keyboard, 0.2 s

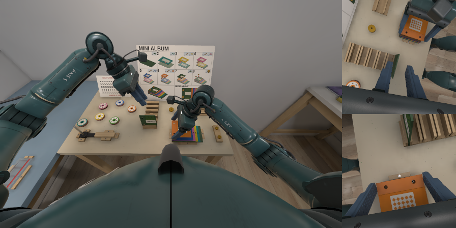R 15 435 288, -44 90 2, -1 -3 100, 90. L -109 308 333, 40 91 -5, 5 -8 -100, 26. Base. Head 0 50. Camera 1293, 0 76 64, 100 0 0

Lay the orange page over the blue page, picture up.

R> f11 e1 x6 L> a8 f1 s5 i3 e2 j1
